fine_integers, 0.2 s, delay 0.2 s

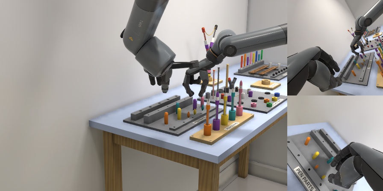R 532 -259 89, 0 0 -100, 98 17 0, 18, tips 17 29 124, 25 64 124, 6 64 125, -13 40 67. L 487 87 207, 17 -48 -86, -50 71 -50, 14, tips 17 -32 124, 25 -62 124, 6 -62 125, -14 -63 121. Camera -12 1062 491, 48 -83 -28, -87 -50 -1
53153,-25929,8905,-20192,-24057,31,1819,1653,2947,12362,2507,6414,12440,560,6417,12458,-1310,4028,6683,48708,8697,20672,-8579,28813,-8253,1402,1664,-3169,12407,2487,-6206,12445,560,-6237,12492,-1397,-6257,12118

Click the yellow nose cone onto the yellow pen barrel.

53403,-26081,6535,-21048,-23395,25,1819,1666,2962,12351,2536,6360,12434,560,6444,12467,-1324,4029,6637,48675,8696,20683,-8574,28814,-8263,1383,1689,-3125,12347,2451,-6184,12528,560,-6282,12454,-1441,-6249,12120
